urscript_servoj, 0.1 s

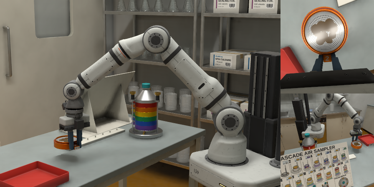R joints 36 38 90 0 52 47, 540 -343 72, 0 0 -100, -99 -13 0, 23. Torso joints 430. Base. Camera 1144 1181 621, -50 -84 -20, -86 51 0
servoj([0.6226, 0.6592, 1.5733, 0.0064, 0.9087, 0.8171])
rq_move(201)
set_torso([0.430])
set_base([0.000, 0.000, 0.0000])

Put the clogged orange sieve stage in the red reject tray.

servoj([0.5380, 0.6960, 1.4980, 0.0081, 0.9405, 0.4123])
rq_move(255)
set_base([0.000, 0.000, -0.0003])
